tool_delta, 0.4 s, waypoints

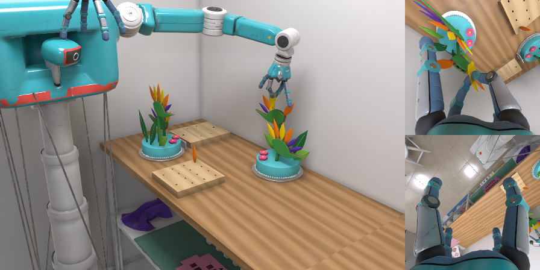R -259 135 1003, 0 100 0, 83 0 56, 126, tips 0 -73 123, 72 0 123, 0 72 123, -72 0 123. L 261 426 1464, -12 97 20, -83 1 -56, 0, tips 0 5 122, 84 0 118, 0 -6 122, -75 0 122. Base. Camera 738, 0 37 93, 100 1 0

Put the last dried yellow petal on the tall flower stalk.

R500500500500500500500t500500500 L521460491502496500500t500485490i501500499m500522484r500500500 B500500500
